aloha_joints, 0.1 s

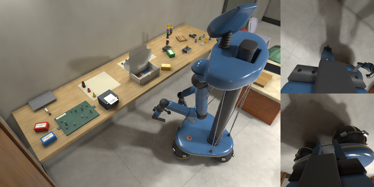R joints -15 10 34 10 -56 28, 305 -123 271, -24 9 -97, -34 -94 0, 41. L joints 28 -17 130 6 -92 -15, 371 345 619, 36 7 -93, 21 -98 0, 2. Torso joints 430. Base. Camera -269 1313 2049, 45 -55 -70, -80 -60 -4
[0.495, -0.290, 2.264, 0.108, -1.607, -0.255, 0.02, -0.255, 0.168, 0.590, 0.180, -0.982, 0.481, 0.44, 0.430, 0.000, 0.000, 0.000]

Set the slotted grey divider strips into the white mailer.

[0.495, -0.290, 2.264, 0.108, -1.607, -0.255, 0.00, -0.255, 0.146, 0.642, 0.176, -1.012, 0.488, 0.41, 0.430, 0.000, 0.000, 0.000]
